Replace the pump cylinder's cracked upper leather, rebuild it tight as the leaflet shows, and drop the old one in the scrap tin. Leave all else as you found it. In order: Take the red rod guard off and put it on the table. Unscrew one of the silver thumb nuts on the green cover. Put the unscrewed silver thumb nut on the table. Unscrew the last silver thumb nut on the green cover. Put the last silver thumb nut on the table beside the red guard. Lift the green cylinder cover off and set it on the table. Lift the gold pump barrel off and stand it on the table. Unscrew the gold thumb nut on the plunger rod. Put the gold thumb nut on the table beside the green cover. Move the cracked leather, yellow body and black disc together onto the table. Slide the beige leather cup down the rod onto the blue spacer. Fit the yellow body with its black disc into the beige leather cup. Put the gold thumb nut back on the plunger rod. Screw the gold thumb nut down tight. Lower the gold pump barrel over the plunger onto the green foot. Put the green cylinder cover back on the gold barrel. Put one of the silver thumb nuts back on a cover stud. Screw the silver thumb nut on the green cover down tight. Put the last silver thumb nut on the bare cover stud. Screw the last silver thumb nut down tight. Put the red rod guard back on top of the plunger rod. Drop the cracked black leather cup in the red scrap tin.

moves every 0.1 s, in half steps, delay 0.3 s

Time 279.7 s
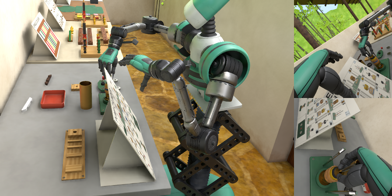C527 R466640569500600500443500418011t515532624i523556624m507560624r490540566l478539559e512596668 L497605496460580546553560440096t515512623i521394624m504394625r487393622l472396602e564654468

R497508500501588499500i501507502m500505503
R497498500503548500500i501508502m500505503
R499494501503494500500i501507502m500505503
R500496503501440499500i501503501
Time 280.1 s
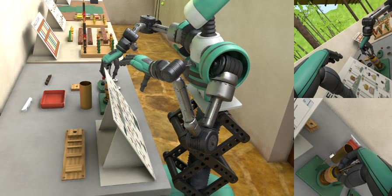C527 R466640569500600499403500477012t515532624i523558624m507561624r490540566l478539559e505595659 L497605496460580546553560440096t515512623i521394624m504394625r487393622l472396602e564654468

R501498501499408499500i500497500
R501498501497398500500m500501501
R500498500497398500500i499496499m500498499
R499498499497400500500m500496498e510506512
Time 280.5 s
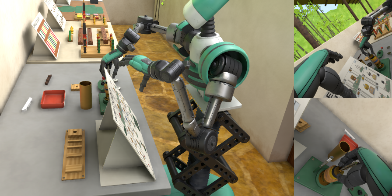C527 R466639569501600501408501461018t515532624i524566626m506565627r490540566l478539559e508596664 L496605496460580546553560440096t515512623i521394624m504394625r487393622l472396602e564654468

R497498500497402500500m500495498
R500496500497400500500m500496498
R500498500497404500500m500499499
R500508500497440500500
